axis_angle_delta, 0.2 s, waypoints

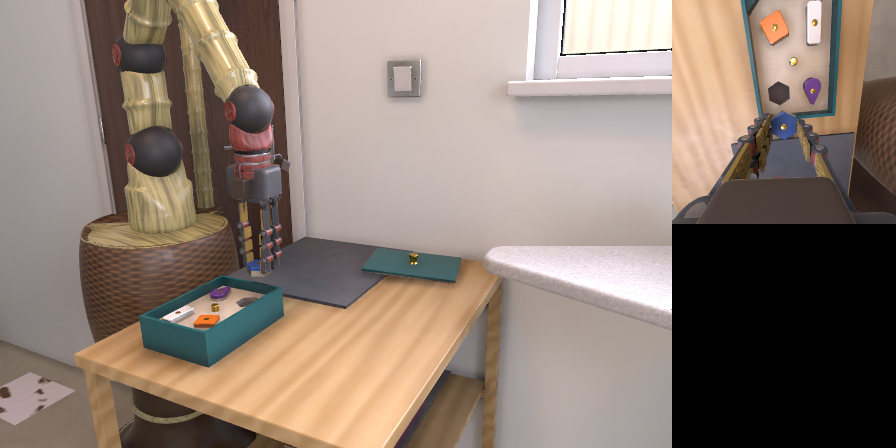R 451 -93 114, -5 2 -100, -100 -7 4, 40. Camera 1128 -768 436, -57 78 -27, 81 58 -3

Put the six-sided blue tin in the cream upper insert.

position: 0.9 -3.8 -1.2; rotation: -0.45 -0.13 0.88 2.3; gripper: 3.2
